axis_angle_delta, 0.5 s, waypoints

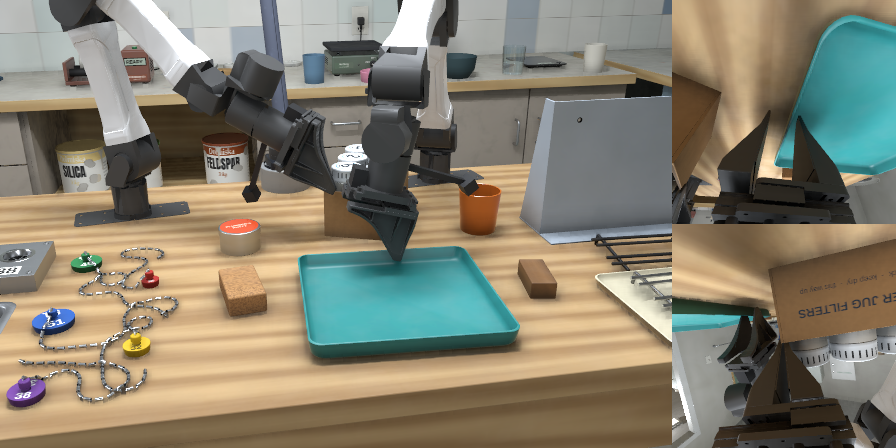R 276 7 84, 47 76 -45, -86 52 -1, 2. L 404 73 22, -2 -24 -97, 98 -20 3, 34. Camera 1230 -277 426, -89 27 -38, 30 95 -1

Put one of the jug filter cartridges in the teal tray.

right position: -0.1 -0.1 0.0; rotation: -0.29 -0.02 -0.96 0.4; gripper: 0.0
left position: -0.6 0.2 1.0; rotation: 0.28 0.96 -0.05 1.7
